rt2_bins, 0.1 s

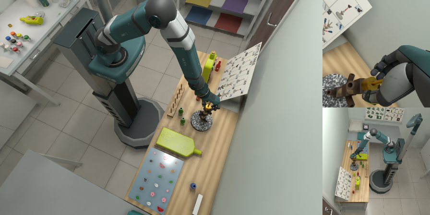R 586 31 262, -6 -10 -99, 98 16 -7, 33, tips 15 22 125, 21 71 125, 3 71 125. Base. Camera 550 -421 1163, -21 35 -91, 91 41 -6

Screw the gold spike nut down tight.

0 128 128 127 102 114 163 166 128 128 128 128 128 128 129 128 128 128 128 128
